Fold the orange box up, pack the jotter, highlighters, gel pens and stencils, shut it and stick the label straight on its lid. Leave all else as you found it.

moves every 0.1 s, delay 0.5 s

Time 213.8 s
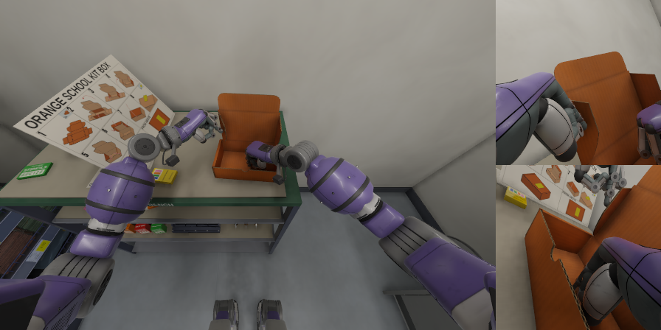C552 R506622349475595521428468561000t521545580i517547624m506543575r490540566e585589270 L481590359561566544468572438000t521456580i518455624m506456575r490460566e424598256 E500552

L497501494
Ri499502500 L490501481i499497501
Ri500501500 L480499473496504501500i499496501
Ri500502500 L471498470490510501500i499498501
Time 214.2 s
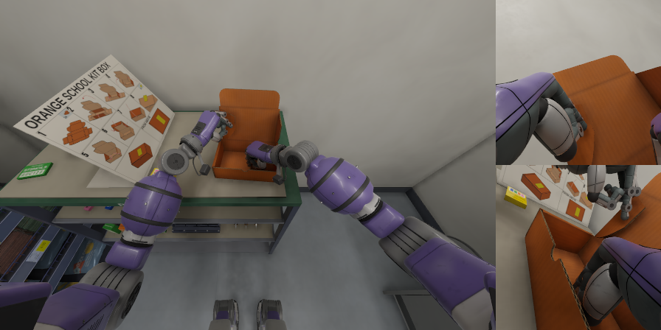C552 R505622349475595521428468561000t521545580i517548624m506543575r490540566e585589270 L488590366551552569481584450000t521456580i518455624m506456575r490460566e437603254 E500552

Ri500499500 L465496478484515502500
Ri499503501 L465495487479520502500i500501500
Ri500497499 L467494494477522502500
Ri500499499 L468495495477521502500i500502499
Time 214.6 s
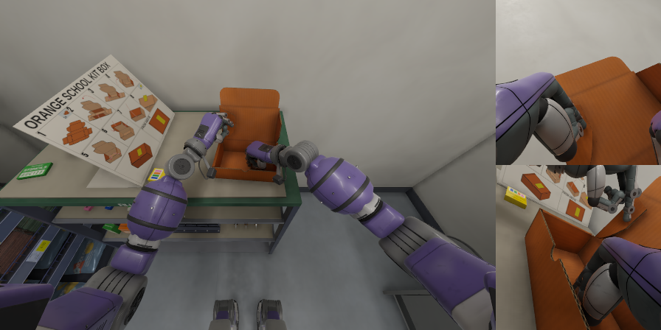C552 R505622348475595521428468561000t521545580i517548624m506543575r490540566e585589270 L487591362548550572483586452000t521456580i517452624m506456575r490460566e434604248 E500552

L478496497485515502500
Ri500499500 L489497499
Ri501494498 L499500500i500501500
Ri500497499 Li500502500
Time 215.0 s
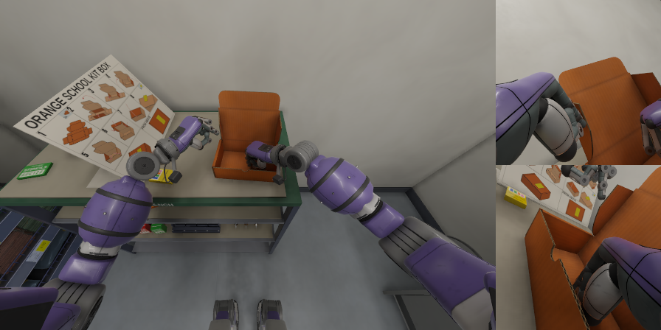C552 R505622349475595521428468561000t521545580i517548624m506543575r490540566e585589270 L474589353560566545468572438000t521456580i517451625m506456575r490460566e413594251 E500552

Ri501494498 L500499501499499500500i500501500
R501499497i501493497 L490483495497490505500i500499500e486492491
R502487495i501493497 L480461488496479510500e474483484
R500470491i502491496 L473444483495471514500e471476488
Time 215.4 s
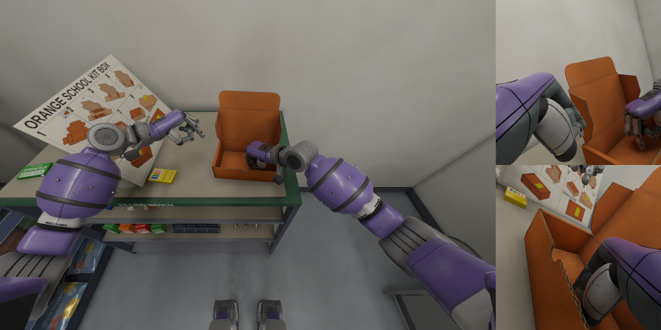C552 R505622349475595521428468561000t521545580i517547624m506543575r490540566e585589270 L466588351565573522455560434000t521456580i517452624m506456575r490460566e408588256 E500552

R499458486i499503502 L471440482495468515500i500498501e478474503
R511452479i498507503 L470439484494466515500i500498501
R530448472i499506503 L469438484494465515500
R548454469i499502501 L469439484494465514500
